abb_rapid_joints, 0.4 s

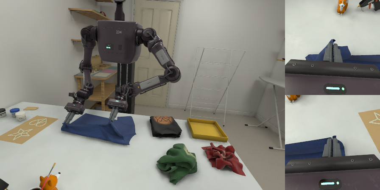R joints -18 22 -34 99 30 -23 18, 455 -157 63, 82 0 -57, 0 -100 0, 3. L joints 30 43 -101 110 66 -52 40, 439 130 135, 84 0 -55, 0 -100 0, 3. Torso joints 828. Base. Camera 1092 452 548, -91 -22 -34, -26 96 7
T_ROB_R: MoveAbsJ [-18.2,21.6,-34.4,99.3,29.9,-23.2,17.8], vmax, fine, tool0;
T_ROB_R: g_MoveTo 3.2;
T_ROB_L: MoveAbsJ [29.8,43.3,-101.2,110.0,65.7,-51.7,39.8], vmax, fine, tool0;
T_ROB_L: g_MoveTo 3.2;
Set_torso [827.8];
Set_base [0.0,0.0,0.0];

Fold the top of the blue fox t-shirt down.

T_ROB_R: MoveAbsJ [-14.8,21.5,-34.9,97.6,28.8,-25.4,19.0], vmax, fine, tool0;
T_ROB_R: g_MoveTo 0.0;
T_ROB_L: MoveAbsJ [33.1,43.9,-91.8,105.3,42.5,-54.4,54.7], vmax, fine, tool0;
T_ROB_L: g_MoveTo 0.7;
Set_torso [827.0];
Set_base [-0.1,0.1,0.0];
